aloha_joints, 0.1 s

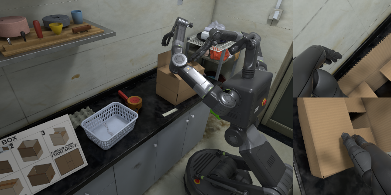R joints 134 51 -99 109 109 -79 18, 446 -181 269, -20 -17 -97, 74 62 -26, 30, tips 56 104 74, 26 145 95, 5 153 103, -18 145 98, -40 123 85. L joints 121 6 -71 56 73 -89 35, 627 -9 383, 0 0 -100, -97 24 0, 96, tips 15 12 123, 21 -105 125, 4 -106 125, -12 -107 121, -27 -101 104. Torso joints 182. Base. Camera -244 1065 934, 58 -56 -60, -68 -73 2
[2.104, 0.105, -1.232, 0.980, 1.280, -1.561, 0.619, 1.00, 0.015, 0.012, 0.123, 0.021, -0.105, 0.125, 0.004, -0.106, 0.125, -0.012, -0.107, 0.121, -0.027, -0.101, 0.104, 2.332, 0.891, -1.736, 1.895, 1.904, -1.375, 0.314, 0.31, 0.056, 0.104, 0.074, 0.026, 0.145, 0.095, 0.005, 0.153, 0.103, -0.018, 0.145, 0.098, -0.040, 0.123, 0.085, 0.182, 0.000, 0.000, 0.000]

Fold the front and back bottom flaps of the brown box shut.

[2.130, 0.069, -1.280, 0.916, 1.244, -1.584, 0.732, 1.00, 0.015, 0.012, 0.123, 0.021, -0.106, 0.124, 0.004, -0.106, 0.125, -0.012, -0.107, 0.122, -0.029, -0.104, 0.102, 2.328, 0.876, -1.744, 1.894, 1.903, -1.379, 0.332, 0.30, 0.055, 0.104, 0.075, 0.027, 0.143, 0.097, 0.006, 0.151, 0.104, -0.018, 0.146, 0.097, -0.040, 0.122, 0.085, 0.180, 0.000, 0.000, 0.000]
